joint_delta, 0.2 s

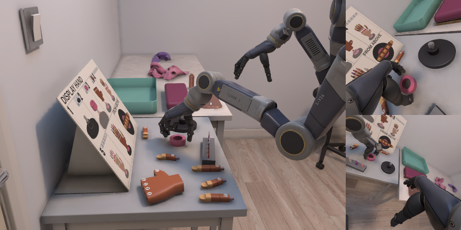R joints 87 23 -76 140 26 -104 12, 352 -244 194, 0 0 -100, 100 0 0, 96, tips 15 -12 123, 21 106 124, 4 106 125, -13 107 122, -28 104 102. L joints -22 28 -7 73 -11 -66 23, 563 -5 31, 0 0 -100, -99 13 0, 69, tips 15 -5 124, 24 -89 126, 6 -89 125, -10 -41 66, -22 -39 60. Torso joints 599. Base. Camera 273 883 494, 30 -87 -38, -94 -33 0

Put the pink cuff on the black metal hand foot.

L500494499487496521506501t500500500i500500500m500500500r500500500l500500499 B500500500
